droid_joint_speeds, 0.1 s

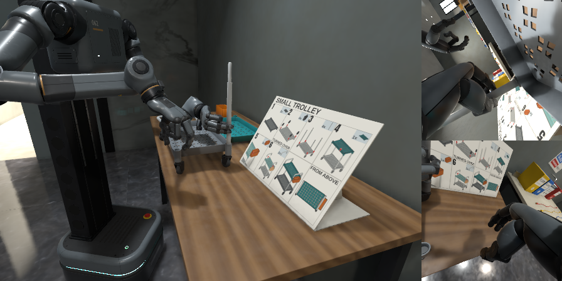R joints -2 58 -25 126 18 -72 63, 496 -300 173, -1 0 -100, 97 -26 -1, 50, tips 16 13 123, 27 80 125, 6 80 125, -13 40 66. L joints 18 8 -44 74 -28 4 -38, 629 -98 162, 97 -17 -16, 17 99 -1, 7, tips 14 -35 122, 25 -59 125, 6 -58 124, -14 -43 56. Torso joints 695. Base. Camera 707 -907 413, -17 92 -35, 98 18 0

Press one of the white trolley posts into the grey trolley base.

[0.00, 0.00, 0.00, -0.01, 0.00, 0.01, 0.00, 0.48, 0.000, 0.000, 0.000, 0.000, 0.000, 0.000, 0.000, 0.000, 0.000, 0.000, 0.000, 0.000, 0.02, 0.05, -0.03, 0.06, 0.01, -0.05, 0.05, 1.00, 0.000, 0.000, 0.000, 0.000, 0.000, 0.000, 0.000, 0.000, 0.000, 0.000, 0.000, 0.000, 0.001, 0.000, 0.000, 0.00]
